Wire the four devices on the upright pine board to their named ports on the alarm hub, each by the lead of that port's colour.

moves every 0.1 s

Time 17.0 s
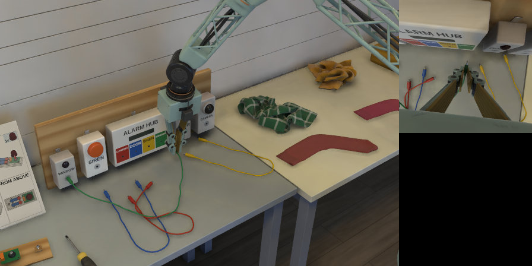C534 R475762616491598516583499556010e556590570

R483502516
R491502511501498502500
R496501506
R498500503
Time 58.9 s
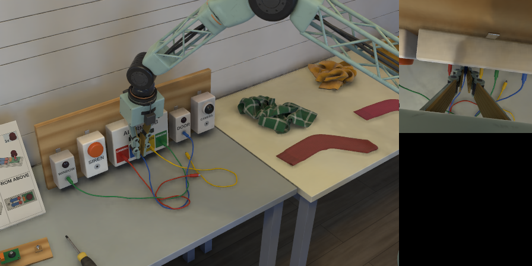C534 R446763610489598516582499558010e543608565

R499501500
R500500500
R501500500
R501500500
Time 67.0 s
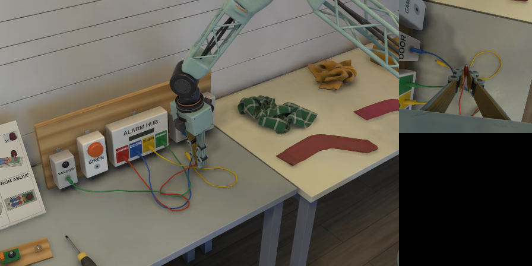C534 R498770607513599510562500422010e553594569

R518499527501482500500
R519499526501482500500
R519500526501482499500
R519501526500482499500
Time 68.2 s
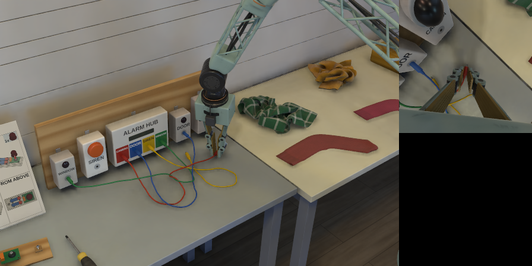C534 R513776630506599516594500467019e562593585

hold
hold
hold
hold
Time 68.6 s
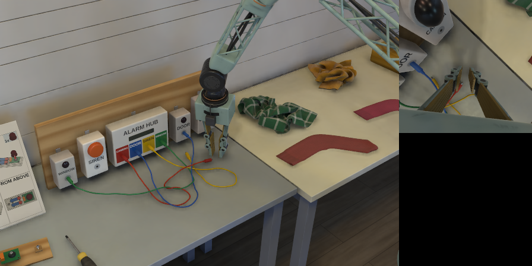C534 R513776630506599516594500467023e562592585

hold
R500495500
R500487500
R499475499
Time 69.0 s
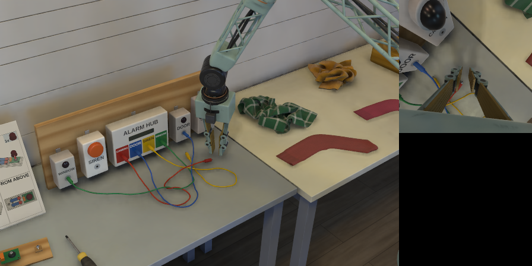C534 R513774630506598516594500467023e563591584

R498469498500502500500
R494474493499505500500
R490484488499508500500
R484495482499512500500
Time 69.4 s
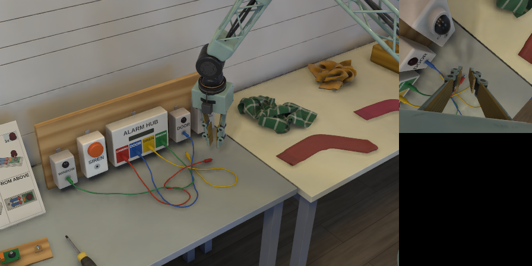C534 R511763627506599515592501461023e566584580

R481500477498515500500
R481503478498515500500
R483503481498513500500
R489502487499509501500
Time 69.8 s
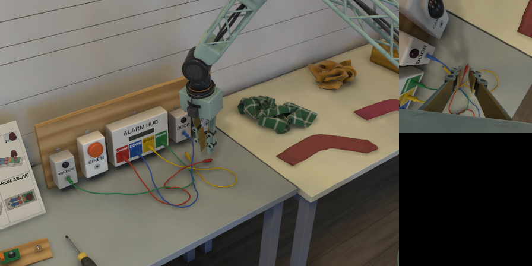C534 R502764618509599512581500441023e561587575

R493502492499505501500
R498500496
R499500499499501501500
hold
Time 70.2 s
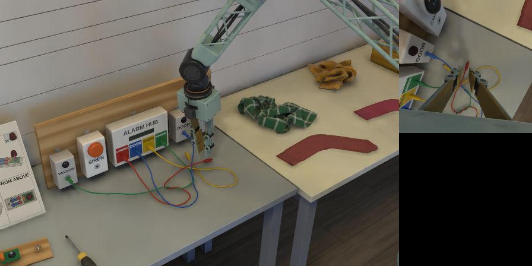C534 R501764616509599511579500438023e560588574

R500500500
R500500500500500500500
hold
hold
R501502500499502501500
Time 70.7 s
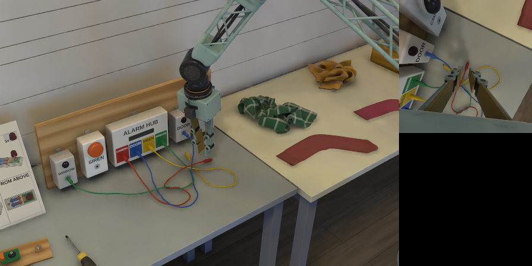C534 R501764616509599511578500438023e560588575

R501503500499505502500
R501507501497509503500
R502509501496511504500
R502511502495511504500
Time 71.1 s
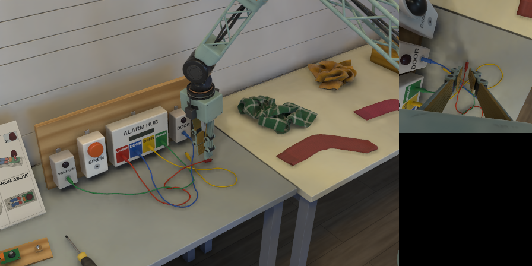C534 R502767616505600506569500428023e561589578

R502511501496510504500
R501516501498507502500
R501521500499503501500
R500519499
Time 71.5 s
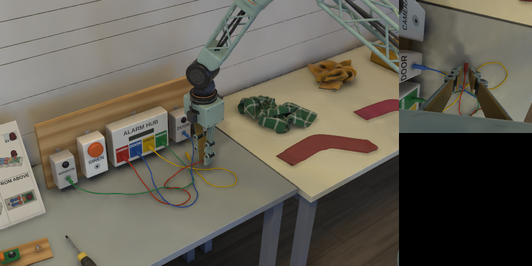C534 R502775617503600502563499422023e560593582

R500512500
R500504500
R500502500
hold
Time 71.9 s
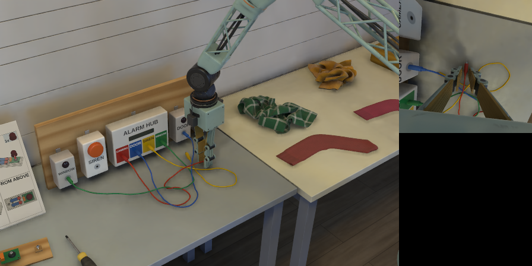C534 R502777617503600502563500423023e559595582

R500500500500500500477
R500501500
hold
hold
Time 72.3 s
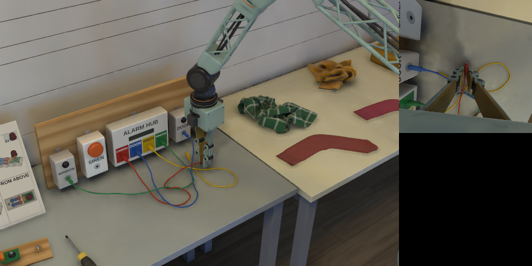C534 R502777617503600502563500423011e559595582

hold
hold
hold
hold
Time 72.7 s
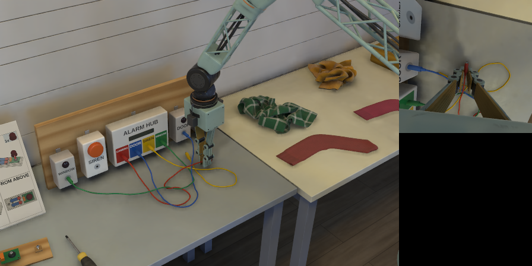C534 R502777617503600502563500423010e559595582

R500497501500498500500
R500494502501495500500
R501488503502491500500
R502484504502487500500
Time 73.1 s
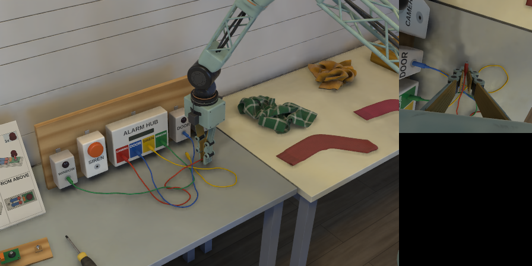C534 R503773618502600504571501429010e560593582

R502479505503484499500
R502479507503482499500
R503482508504481499500
R504486509504481499500
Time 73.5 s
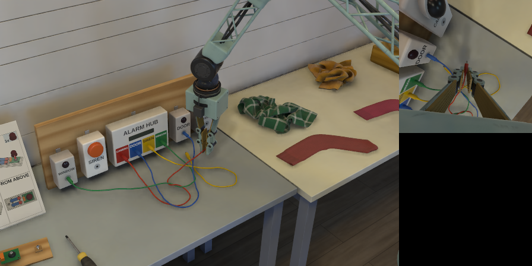C534 R504765621501600509587504451010e564586579

R505493511504482499500
R506497513504482499500
R507500514504482499500
R507500514504482499500
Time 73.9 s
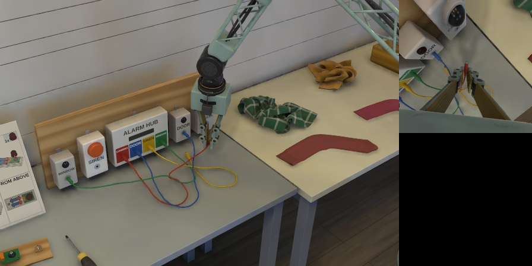C534 R506764625499599514596505473009e566584580

R507500514504481499500
R508500514504481499500
R507501514504482500500
R507501514504482500500
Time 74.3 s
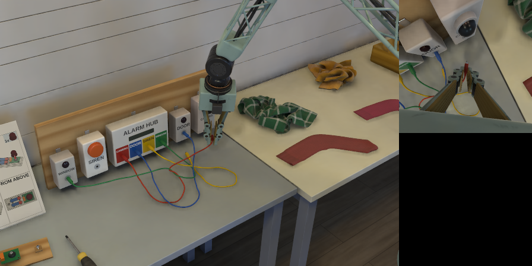C534 R509764632495598519600505505009e569582583

R507500514503481499500
R507500514503481499500
R507500514504482500500
R507500514504482500500
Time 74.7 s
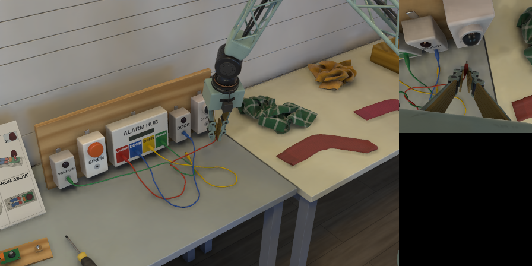C534 R512765638489597521594503533009e572581586

R508499514504482500500
R507500514503482499500
R504501514503485499500
R501501514502489500500
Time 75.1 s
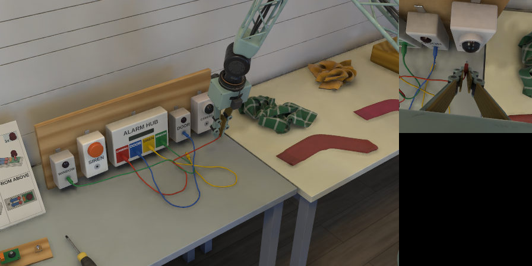C534 R515765644485596522584500555009e575581590

R496502514502493500500
R494501512
R495501508
R497500505
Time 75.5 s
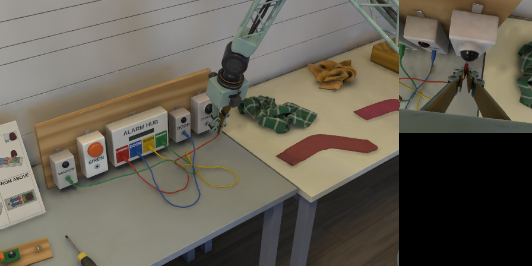C534 R513765648484596523581500558009e575583593

hold
hold
hold
R498499504
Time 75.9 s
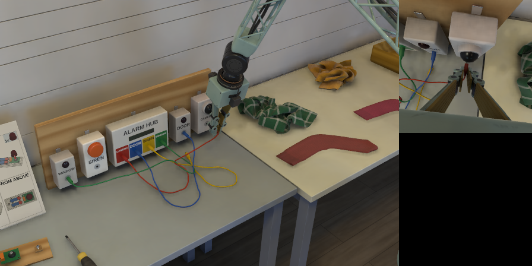C534 R512765649484596523581500558009e575583593

R495499507
R495500508
R495500507
R495500507
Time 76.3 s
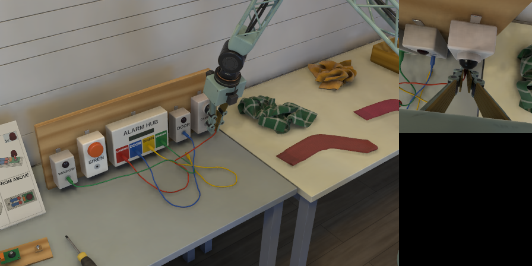C534 R510765652484596523581500558009e575584594

R495500508
R494500509
R493501511
R493501510
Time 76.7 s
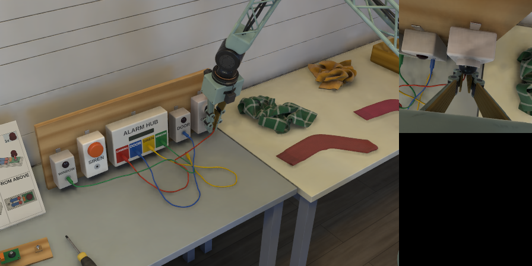C534 R509765653485597521581499558009e574586595

hold
R495501508
hold
hold
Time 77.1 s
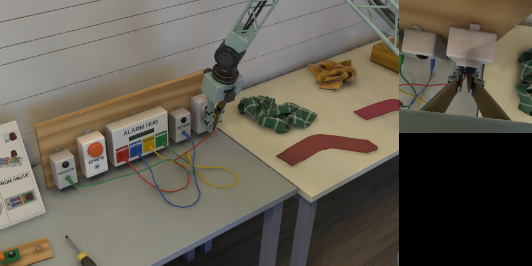C534 R509765654485597520581501559009e575586596

hold
R498501504
R500500500
R501500499
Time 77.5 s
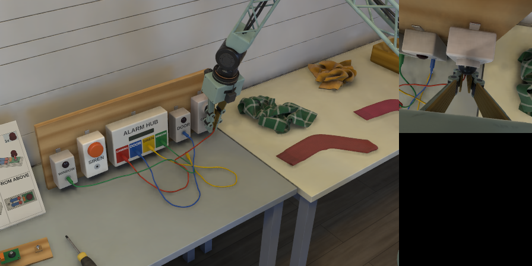C534 R509765654483596522581501559009e575585596

R502501500
R502500499
R502500499498500499500
hold
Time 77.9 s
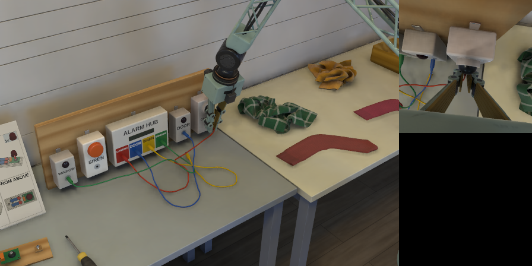C534 R509765653483596523581500558009e575585595

hold
hold
R501500500498500499513
hold
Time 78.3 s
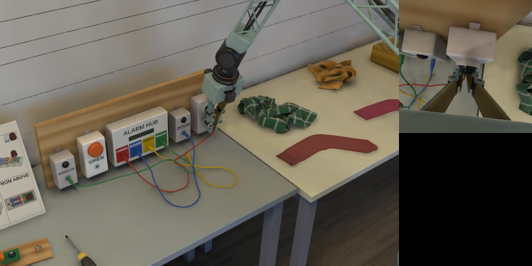C534 R509765653484596522581500558010e575585596

R501500500
hold
R500498500
hold
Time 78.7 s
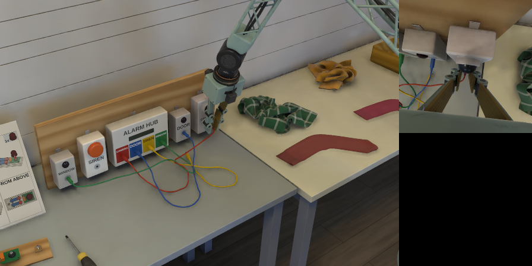C534 R509765653484596522581500558023e575585595

hold
hold
R502495497
R505488492500501500500
R506481484500502500500
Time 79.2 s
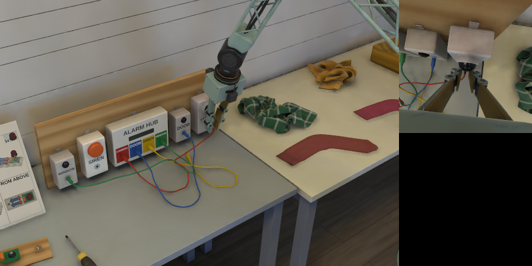C534 R510762652484596523582500558023e576583594

R505479477499505499500
R497486472497509498500
R489495469495513497500
R484502470494515496500
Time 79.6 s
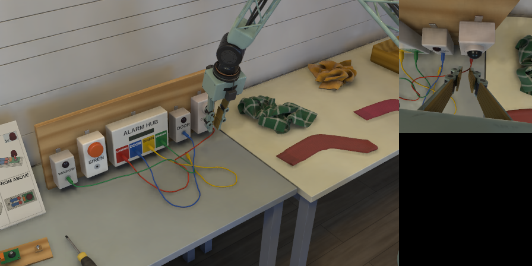C534 R509756641487597521588501547023e575577586

R485501471494514496500
R490500479496510498500
R493501487497506499500
R498501493498503500500
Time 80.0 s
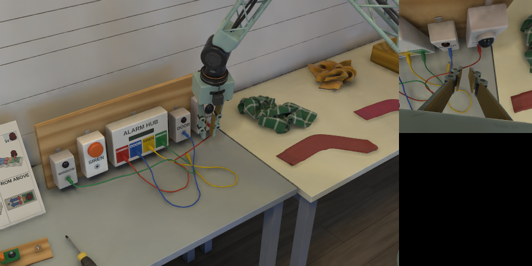C534 R505756632494598517594500533023e570579581

R498501497
hold
R500500500
hold
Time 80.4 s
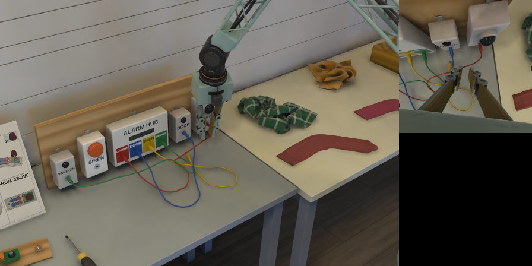C534 R504757631494598517595500532023e570579581

hold
R500501494
R501502488
R502504479500499500500
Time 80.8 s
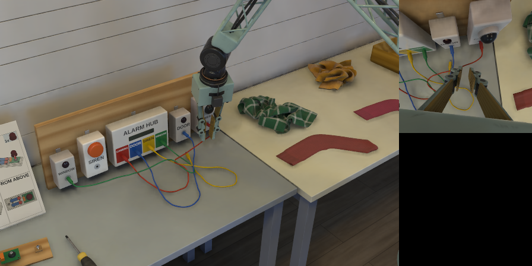C534 R504757628494598516595500532023e570579579

R502509476
R501520482
R500530491500499499500
R498532498
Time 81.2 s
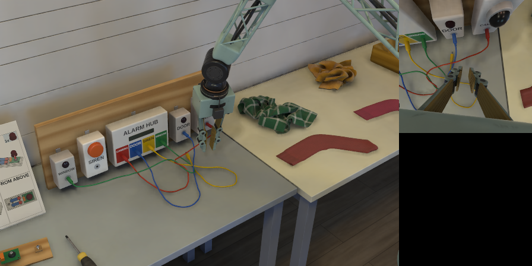C534 R505765621495598517594500533023e565582577

R495525500
R487514502
R479505503
R475500504
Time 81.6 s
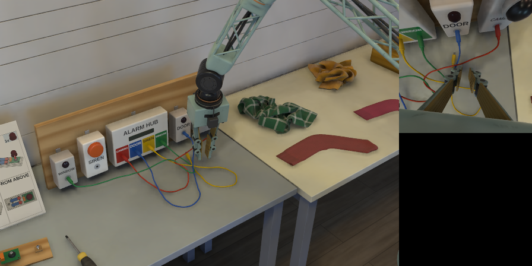C534 R501772621495599516594499534023e560589578

R475500504
R477500503500500501500
R480500502
R487501502
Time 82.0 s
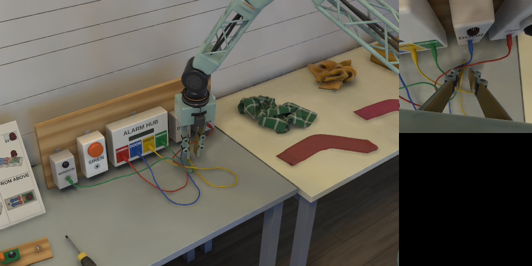C534 R490772623495599516594499533023e557594578

R494503501
R499505500
R500507499
R500509500
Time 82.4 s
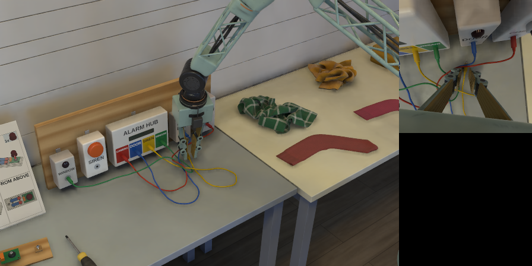C534 R488774623495599516594500533023e556596578

R501509500
hold
hold
R499501500
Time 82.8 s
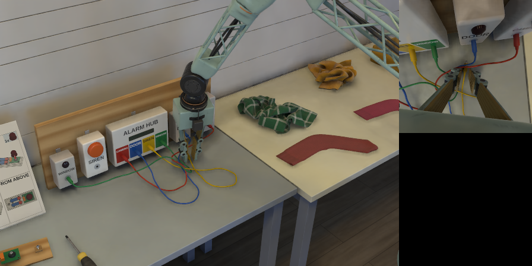C534 R489776623494599516594500533023e555597578

R499501500500500500477
hold
hold
hold
hold
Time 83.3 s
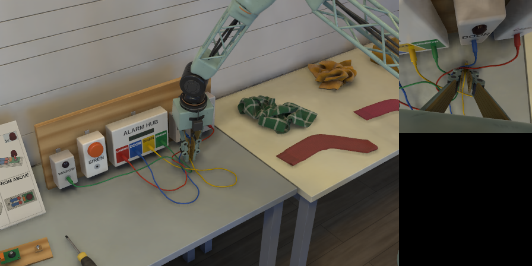C534 R489776623494599516594500533011e555597578

hold
hold
hold
R506500499
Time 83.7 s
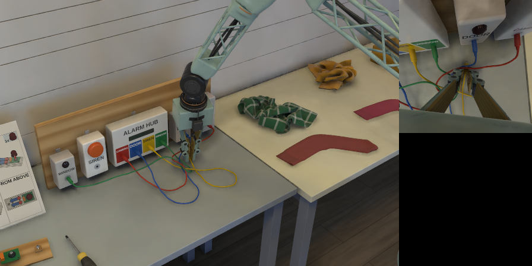C534 R489776623494599516594500533010e555597578

R513499498
R520498496
R526498494
R529498494
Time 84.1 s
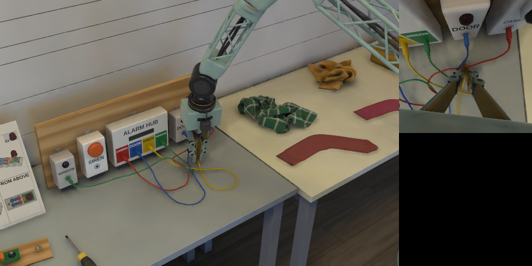C534 R496776621493598517594501533010e558593578

R528496494
R522492495
R514485495499499498500
R504472496499497498500
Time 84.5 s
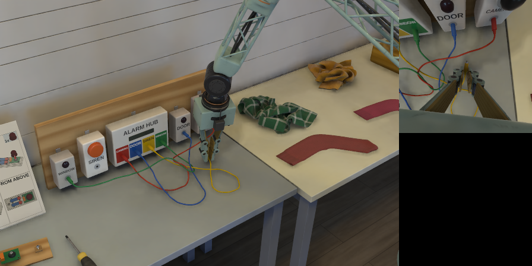C534 R506772619493598516594501534010e563586578

R495463496500496499500
R485461493500496499500
R476469489500495499500
R465483483500495499500
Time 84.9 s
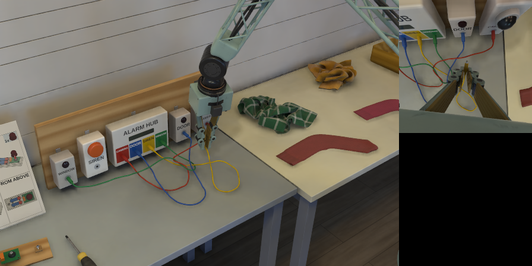C534 R501757616493598516592500540010e567577572

R456494478500496500500
R451501476500497501500
R451502476500496501500
R451501476500496502500
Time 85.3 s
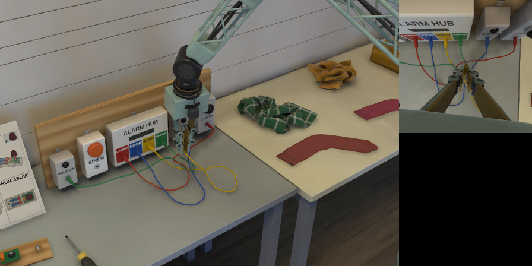C534 R481756606494599516589498545010e559583564

R451501476500496502500
R451501476500496502500
R451502475499496502500
R451502475500496502500
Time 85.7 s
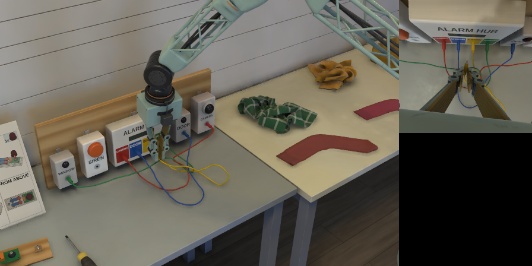C534 R460756596494599515587498550010e549593557

R451502475500496502500
R451501476500496503500
R451502477500496503500
R453502477500496502500
